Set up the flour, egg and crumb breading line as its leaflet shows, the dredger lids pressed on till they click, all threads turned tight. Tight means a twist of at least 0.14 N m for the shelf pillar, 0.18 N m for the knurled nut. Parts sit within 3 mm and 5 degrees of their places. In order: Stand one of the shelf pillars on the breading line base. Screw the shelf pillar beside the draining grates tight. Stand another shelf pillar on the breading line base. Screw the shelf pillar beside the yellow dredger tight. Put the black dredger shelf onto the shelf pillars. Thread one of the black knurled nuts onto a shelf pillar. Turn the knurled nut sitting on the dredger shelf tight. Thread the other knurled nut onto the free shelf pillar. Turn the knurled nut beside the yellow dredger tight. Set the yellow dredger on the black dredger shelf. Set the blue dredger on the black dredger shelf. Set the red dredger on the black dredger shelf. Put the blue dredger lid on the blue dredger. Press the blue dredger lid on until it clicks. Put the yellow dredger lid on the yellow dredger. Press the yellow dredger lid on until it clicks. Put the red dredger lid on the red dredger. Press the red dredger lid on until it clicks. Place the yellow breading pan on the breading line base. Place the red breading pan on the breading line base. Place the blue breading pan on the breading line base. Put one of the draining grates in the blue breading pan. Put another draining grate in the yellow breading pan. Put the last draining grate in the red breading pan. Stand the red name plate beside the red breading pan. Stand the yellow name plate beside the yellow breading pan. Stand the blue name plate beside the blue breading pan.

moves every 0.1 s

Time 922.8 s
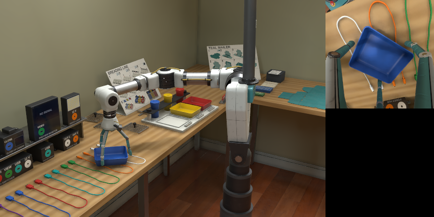C520 R438723692500600500402500482168t500409700i578545699m422545700e504643752

Rt500511500i489494500m511494500
Rt500511500i490494500m510494500
Rt500509499i496497500m499500500
R501499499t500501500i496498501m504498501
Rt500503501i490495502m512494502
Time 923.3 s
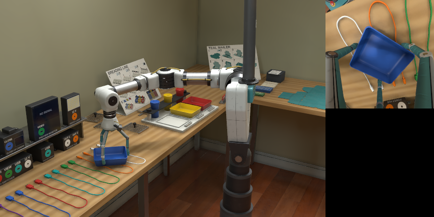C520 R438723692500600500402500482148t500420699i569539699m428541699e505643752

Rt500506502i484492503m520489503
Rt500509502i484492503m517491503
hold
Ri484493502
hold
R501499499500500500500
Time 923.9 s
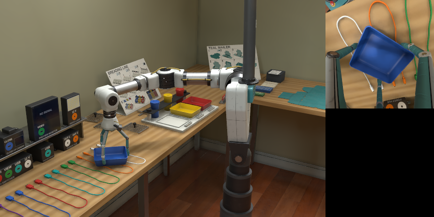C520 R438723692500600500402500482145t500421700i568538700m430539700e505643752

hold
hold
R501485500
R504471502500501500500
R513459511500503500500
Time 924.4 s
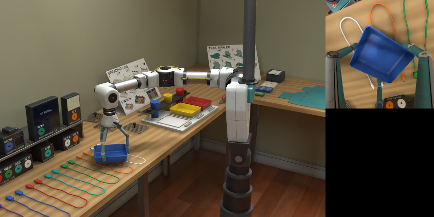C520 R438718693500600500402500482145t500421700i568538700m430539700e505641753

R526457522500505500500
R540468537500507500500i484494502m517493502
R550481547500509500500
R556493553500510499500
R558497554500511499500
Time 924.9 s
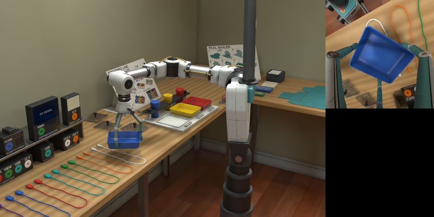C520 R453708708499600500400499492145t500421700i568538700m430539700e513635775

R559499554500511499500
R558499554500511499500
R557499555500511499500t500505501i483494502m517495503e549498557
R556499556501511499500
R553498559501512499500i483495502m517496503
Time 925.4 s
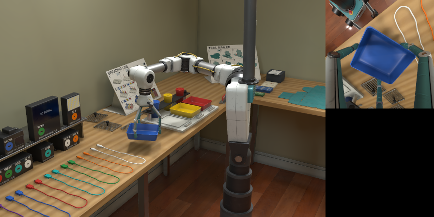C520 R479708734499600500400499510142t500424701i568537700m431538700e532634802

R551498560500512499500
R547498563500512499500m518496502
R544499565500512499500i483496502
R540499567501513499500
R537499569501513499500e572503528
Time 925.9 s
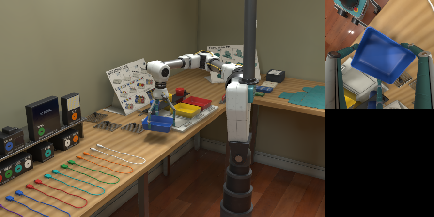C520 R498708762499600500404499528142t500424701i568538700m431539700e561636821

R534498571501513499500t500503500e573500523
R531498572500513499500m518496502
R530498573500513500500
R529499572500513500500
R527501568501513500500m518497502
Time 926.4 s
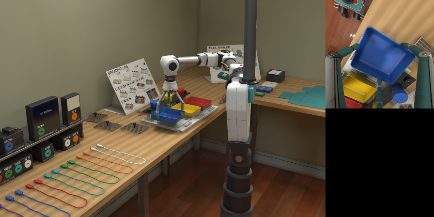C520 R511708793499600499411500545142t500424701i568538700m431539700e590637828

R523504561501511500500t500502501i482497502
R516512542501508500500
R510518524
R504516508
hold
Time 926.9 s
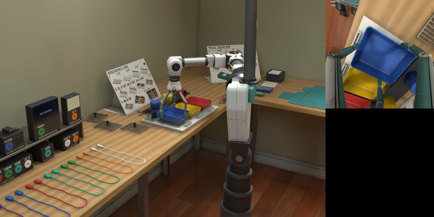C520 R516713807500600500415500553143t500424701i568538700m431539700e602639829

hold
R500498499501500500500t501502500
R501498499t501501500
Rt501501500
Rt501501500
Rt501501500
Rt501501500i481498502
Rt501501500
Rt501501500
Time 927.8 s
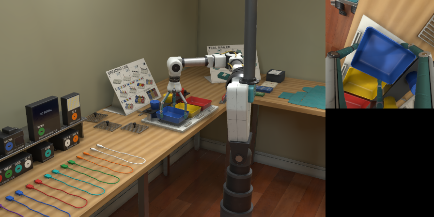C520 R516714808500600501415499553143t500424701i568538700m431539700e602639829

Rt501501500
Rt501501500
Rt501501500
R500499498t501501500
R501501498499501499500t501501500
R502503498t501501500
R502504499499501499500t501501500
R502504499t501501500
R502504499t501501500
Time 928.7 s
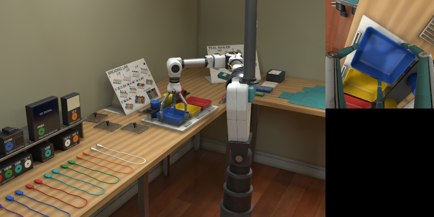C520 R516716807501600499416501554143t500424700i568538700m431539700e602639829

R501505498t501501500
R501505498t501501500
R501505498t501500500
R501505499t501500501
Rt501501501
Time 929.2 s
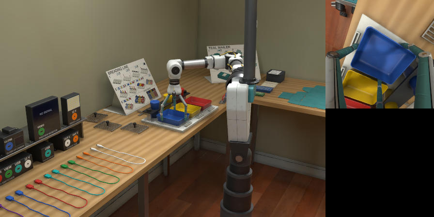C520 R516719807501600499416501554143t500423700i568538700m431539700e602640829

R500501499t501501500
Rt501501500
Rt501501500
Rt501501500
Rt501501500
R501499499500500500500t501500500i486498502m514497502
Ri495499501m505499501
Rt500499500i501500500m499500500
Rt500499500i501501500m499501500
Rt500498500i501501500m499501500
Rt500497500i501502500m498502500
Rt500496500i503502500m497502500
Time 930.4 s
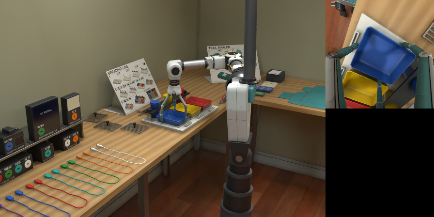C520 R516719807501600499416501554148t500422701i570539700m429540700e602640829

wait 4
Rt500499500i501501500
Rt500498500m500501500
Rt500497499i501501500
hold
Ri500501500
hold
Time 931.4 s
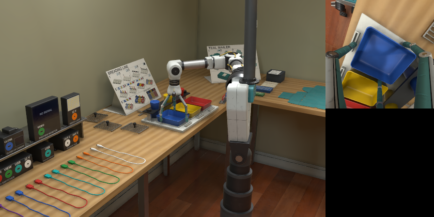C520 R516719808501600499416501554158t500415700i574542700m426543700e602640829

R501491498
R501478498
R499462496
R495450492
R485451481e481488501
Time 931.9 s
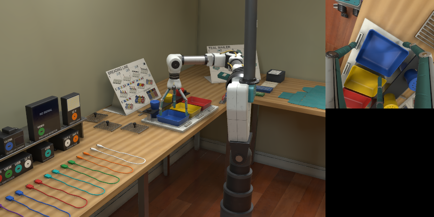C520 R516707806501600499416501554158t500415700i574543700m426543700e602638829

R471461465
R455476457t500505500i496498500m504497500
R440488458t500511500i491495500m509495500
R431495470t500512500i490494500m510494500
R425499484500500501500t500511500i491494500m510495500
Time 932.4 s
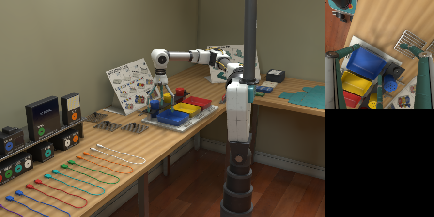C520 R494699792502600499416502554135t500427700i564537700m436537700e578634826

R422500494t500512500i490494500m510494500e434495479
R421500500t500512500i490494500m510494500
R427506501501500501500t500512500i490495500m510494500
R439520501t500512500i490494500m510494500
R457531501t500512500i490494500m510494500
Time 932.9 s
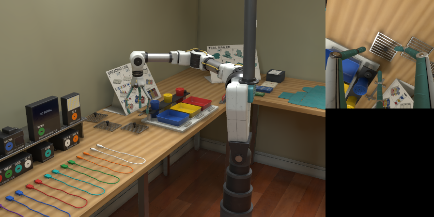C520 R463703792502600499416502554098t500447700i549528700m452528700e551633816

R477534501501500502500t500512500i490494500m510494500
R491526501t500512500i490494500m510494500
R499514499t500512500i490494500m510494500
R501505499t500512500i490494500m511494500
Rt500512500i489494500m511494500
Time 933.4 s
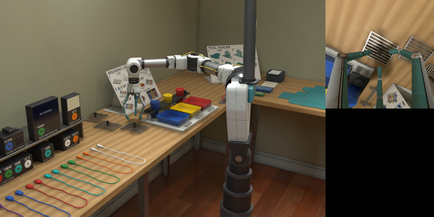C520 R459712792500600500416500554064t500464700i535520700m466519700e546637813

Rt500512500i489494500m511494500
Rt500505500i489494500m511494500
Rt500505500i495497500m505497500
Ri495497500m504498500
Rt500505499i495497499m504497499
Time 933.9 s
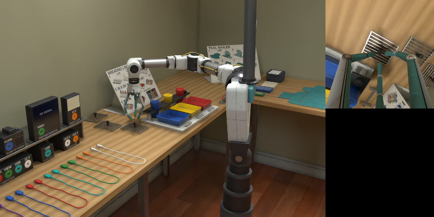C520 R459712792500600500416500554034t500477700i521512700m480512700e546637813

Rt500501500i498499500m502499500
hold
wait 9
R500508495
R500518492
R500525492
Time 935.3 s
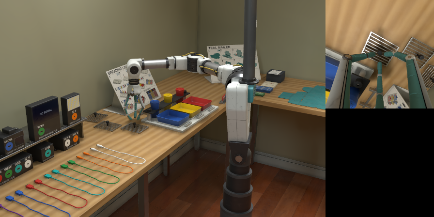C520 R459715791500600500416500554032t500478700i519511700m481511700e546639813

R501524495
R501516498
hold
hold
Rt500503500i497498500m503498500
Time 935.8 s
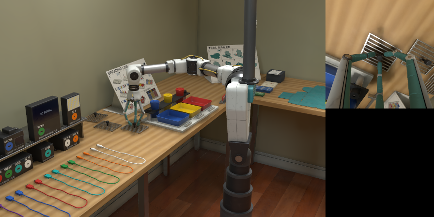C520 R459722790500600500416500554032t500478700i519511700m481511700e546642813

Rt500505500i495497500m505497500
Rt500505500
Rt500505500i495497500m505497500
Rt500501500i499499500m501499500
Rt500509497i489494496m511494496
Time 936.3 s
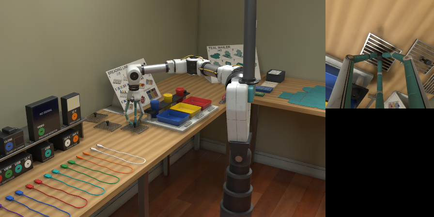C520 R459722790500600500416500554018t500485700i513507700m487507700e546642813

Rt500518493i478487490m522487490
Rt500522492i472484487m528484487
Rt500518493i476486489m524486489
Rm524486489
hold
Rt500517494i477487490
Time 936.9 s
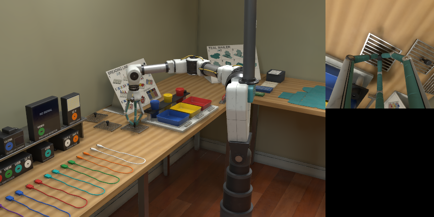C520 R459722790500600500416500554012t500488698i511506699m489506699e546642813

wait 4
R501497498t500516494i477488490m523487489
hold
hold
R501484499
R501468499
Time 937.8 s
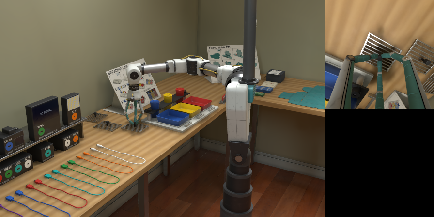C520 R459721790500600500416500554012t500488698i511506699m489506699e546641813

R505450499
R513441498
R527440498
R543447499
R561462499500501499500e549487524
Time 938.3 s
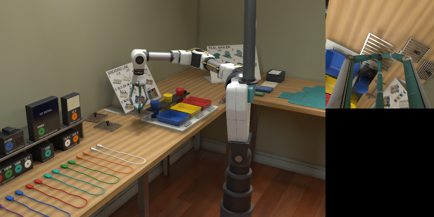C520 R469697790499600500416500554012t500488698i511506699m489506699e552633816

R573476499e559494526
R580488501500502499500e569499526
R582495506e572503522
R577498520500502499500
R569500535500502499500
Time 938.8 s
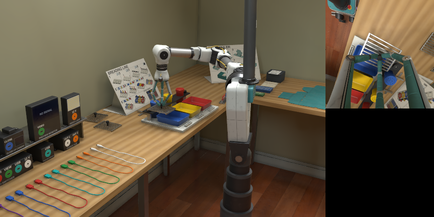C520 R501693795499600500417499556012t500488698i511506699m489506699e580631827

R556509544500502499500
R542518543500502499500
R526525530
R513526515
R504518504i476488489m524486489
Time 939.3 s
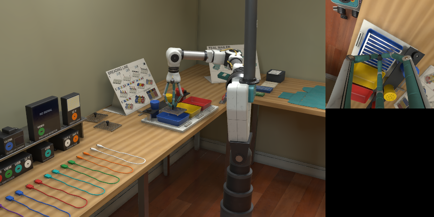C520 R515702809500600500418500558012t500488698i511506699m489506699e601636829

R501509499
hold
hold
hold
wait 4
R500500499500499500500
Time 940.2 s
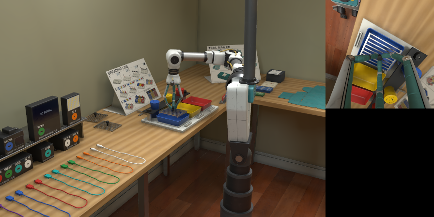C520 R515703809500600500418500558012t500488698i510506699m489506699e601636829

R500503499500498500500
R500507499
R501511498
R501515498
R501518499
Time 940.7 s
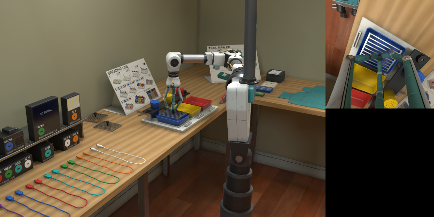C520 R515707809500600500417500556012t500488698i510506699m489506699e601637829

R501519499
R501519499
R501516498m525487488
R501513498
hold
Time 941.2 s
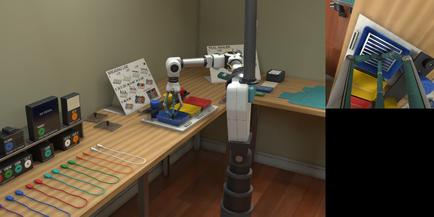C520 R515716809500600500417500556012t500488698i511506699m489506699e601639829

hold
R500499499
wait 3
R501499499t500512496i482490492m519490492
Rt500504499i494497498m507496498
Rt500499500i501500500m499500500
Rt500499500i501501500m499501500
Rt500498500i501501500m499501500
Rt500498500i501501500m498501500
Rt500497500i503502500m497502500
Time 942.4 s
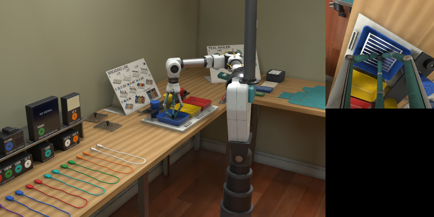C520 R515716809500600500417500556018t500485698i513508699m487508699e601639829

Rt500498500i502501500m498501500
Rt500498500i503502500m497501500
Rt500498500m498501500
Rt500497501i502501500m498501500
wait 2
R501487498
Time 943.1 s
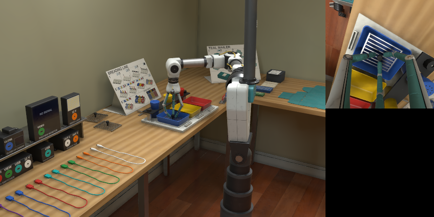C520 R515716809500600500417500556027t500480699i517510699m483510699e601639829

R501475498
R500460498
R500452498
R500449498
R500451499t500498500i502501500m498501500
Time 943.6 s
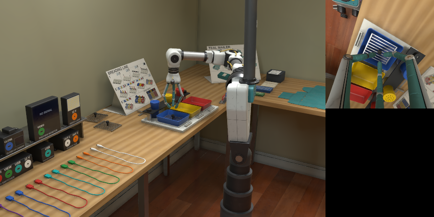C520 R514700809500600500417500556027t500480699i517510699m483510699e601637829

R501459499
R501469499
R501481499
hold
hold
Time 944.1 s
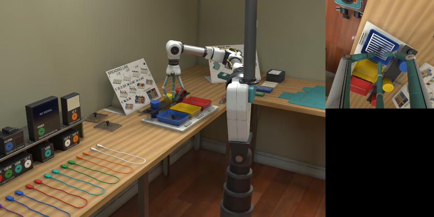C520 R515690809500600500417500556031t500478699i519511699m481511699e599635829

hold
B501500500
B508495500
B520486500
B533476501
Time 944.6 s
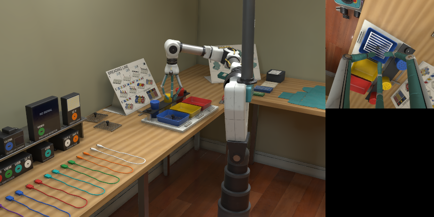C520 R512689810500600501417500556031t500478699i519511699m481511699e597635832

B540470501
R501501504e501498500 B542469501
B537473500
B526482500
B512493501
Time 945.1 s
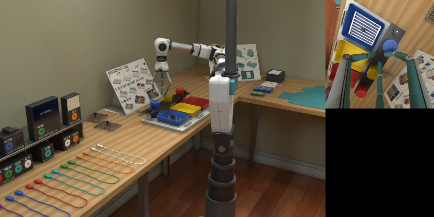C520 R497691833500600499417501556031t500478699i519511699m481511699e583634851

hold
hold
hold
hold
hold
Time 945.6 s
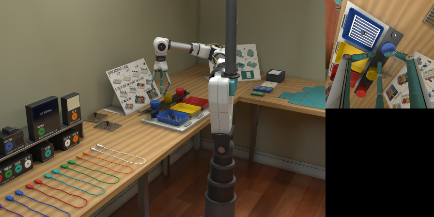C520 R496689829500600501417500556031t500478699i519511699m481511699e581634850

hold
hold
hold
hold
hold
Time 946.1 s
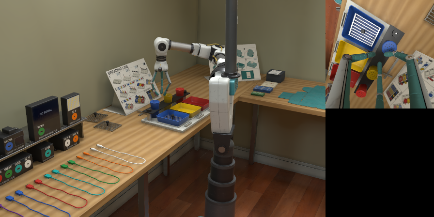C520 R497690831500600500417500556031t500478699i519511699m481511699e582634851

R489501494
R475504488
R456508481
R443511476
R434512472
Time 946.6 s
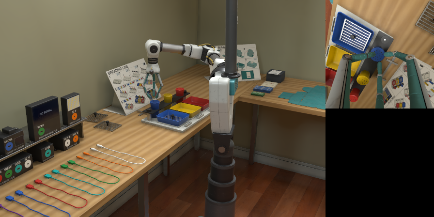C520 R482693825501600500417501556031t500478699i519511699m481511699e569634850

R430513470
R428513469e432499480
R428514469
R428513469
R428513469
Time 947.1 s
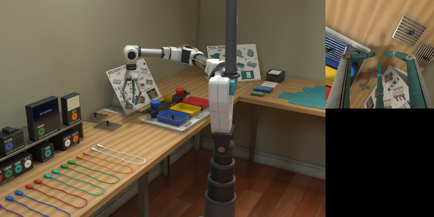C520 R452699812501600500417501556031t500478699i519511699m481511699e539634840

R428513469
R429514469
R434516471
R441517474
R459521482
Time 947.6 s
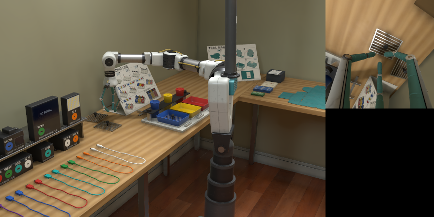C520 R426705801501600500417501556031t500478699i519511699m481511699e512636821

R477523490
R492518496
hold
hold
hold
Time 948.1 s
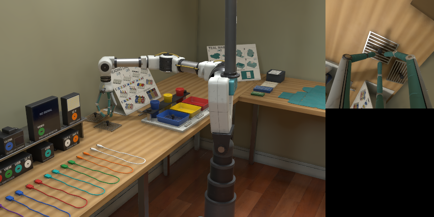C520 R419712799500600500417500556031t500478699i519511699m481511699e507639816

hold
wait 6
R501499500
hold
hold
hold
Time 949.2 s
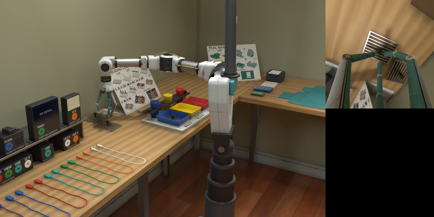C520 R420712799500600500417500556031t500478699i519511699m481511699e508639816

hold
R501508494
R500518491
R500526490
R500524494
R501516497
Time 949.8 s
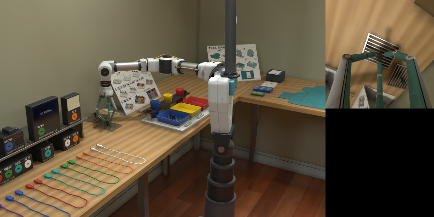C520 R419719797500600500417500556031t500478699i519511699m481511699e507642815

R501507498
hold
Rt500503500i499499500m502499500
Rt500505500i494496500m507496500
Ri492495500m504498500
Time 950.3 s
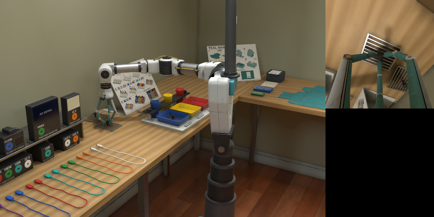C520 R419721797500600500417500556029t500480699i519511699m482510699e507643815

Rt500505500i496498500m504498500
Rt500505500i497498500m503498500
Rt500504499i495497499m505497499
Rt500512496i483490494m516491494
Rt500520492i474485488m526485488
Rt500519492m524486488
Rt500516494i479488490m521488490
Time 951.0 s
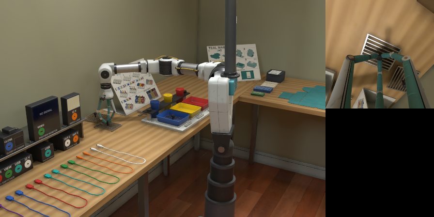C520 R419721797500600500417500556012t500488698i510506699m489506699e507644815

Rt500514495i480489491m520488491
Rm519488491
hold
Rt500513495
hold
R501493499
R501483499t500515495m520488491
R501475499i479488490m521488490
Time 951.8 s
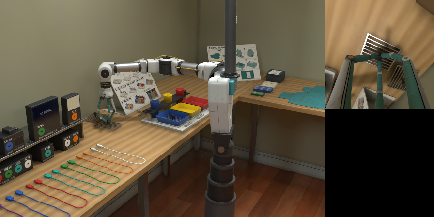C520 R419719797500600500417500556012t500487698i510506699m489506699e507643815

R501472498
R501478498
R501486499
R501493499
hold
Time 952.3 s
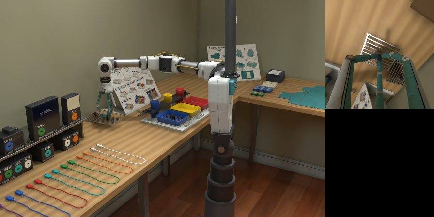C520 R419712797500600500417500556012t500487698i510505699m489506699e507639815

hold
B499499500
B491496500
B478491500
B463486500
B452481501
